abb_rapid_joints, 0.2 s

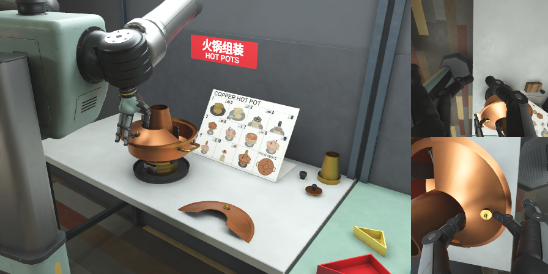R joints 109 5 -120 115 -64 -4 36, 445 -20 213, 21 -7 -98, -92 31 -22, 51, tips 0 -36 145, 23 82 143, 0 33 147, -23 85 142. L joints 134 55 -135 118 -73 17 -51, 462 329 323, 1 0 -100, 96 -29 1, 21, tips 0 20 145, 23 -102 129, 0 -19 146, -23 -103 129. Torso joints 850. Base. Camera -651 -721 748, 85 34 -40, 37 -93 1
T_ROB_R: MoveAbsJ [109.4,4.8,-119.6,115.2,-64.3,-4.2,35.8], vmax, fine, tool0;
T_ROB_R: g_MoveTo 51.3;
T_ROB_R: Set_thumb [0.0,-35.7,145.1];
T_ROB_R: Set_index [23.0,82.5,143.3];
T_ROB_R: Set_middle [0.0,33.3,146.7];
T_ROB_R: Set_ring [-23.0,85.2,142.5];
T_ROB_L: MoveAbsJ [134.3,55.2,-134.9,118.4,-72.6,17.2,-50.6], vmax, fine, tool0;
T_ROB_L: g_MoveTo 21.4;
T_ROB_L: Set_thumb [0.0,20.4,145.3];
T_ROB_L: Set_index [23.0,-102.5,129.0];
T_ROB_L: Set_middle [0.0,-18.7,146.4];
T_ROB_L: Set_ring [-23.0,-102.6,129.3];
Set_torso [850.2];
Set_base [0.0,0.0,0.0];

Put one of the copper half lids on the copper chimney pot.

T_ROB_R: MoveAbsJ [110.7,-0.2,-119.9,118.9,-68.4,-10.4,44.1], vmax, fine, tool0;
T_ROB_R: g_MoveTo 46.2;
T_ROB_R: Set_thumb [0.0,-32.2,145.1];
T_ROB_R: Set_index [23.0,102.3,129.4];
T_ROB_R: Set_middle [0.0,29.8,146.8];
T_ROB_R: Set_ring [-23.0,101.7,130.0];
T_ROB_L: g_MoveTo 21.7;
T_ROB_L: Set_thumb [0.0,20.3,145.4];
T_ROB_L: Set_index [23.0,-102.3,129.2];
T_ROB_L: Set_middle [0.0,-19.0,145.8];
T_ROB_L: Set_ring [-23.0,-102.5,129.4];
Set_base [-0.1,0.0,0.0];
